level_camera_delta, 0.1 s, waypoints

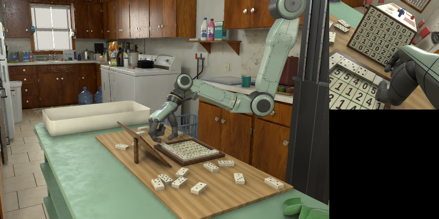R 0 395 1150, 8 99 -14, -87 0 -49, 17, tips 22 31 129, 23 81 131, 8 52 88, -14 48 79. Camera 446, 0 22 98, 100 0 0

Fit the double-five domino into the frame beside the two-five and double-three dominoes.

R510486474503508502501t500500500i500500500m500500501r500500501
